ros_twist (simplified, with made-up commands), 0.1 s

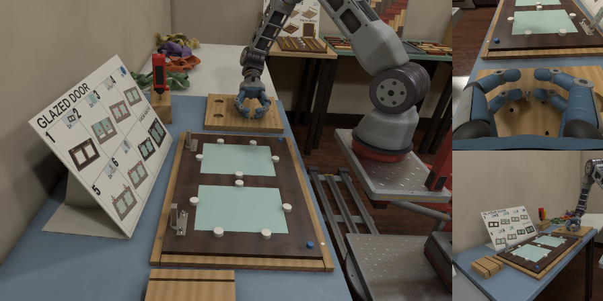R 682 -160 862, 1 84 -55, 100 -1 0, 18, tips 18 -17 130, 18 17 131, -18 17 130, -18 -17 130. Base. Camera 800 875 1356, -3 -85 -53, -100 0 5

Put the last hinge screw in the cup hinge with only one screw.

twist: {linear: {x: 0.006, y: 0.011, z: -0.008}, angular: {x: -0.61, y: 0.04, z: 0.04}}
gripper: {position: 0.018}
thumb: {thumb_x: 0.000, thumb_y: 0.000, thumb_z: 0.000}
index: {index_x: 0.000, index_y: 0.000, index_z: 0.000}
middle: {middle_x: 0.000, middle_y: 0.000, middle_z: 0.000}
ring: {ring_x: 0.000, ring_y: 0.000, ring_z: 0.000}
cmd_vel: {linear: {x: 0.000, y: 0.000}, angular: {z: 0.00}}
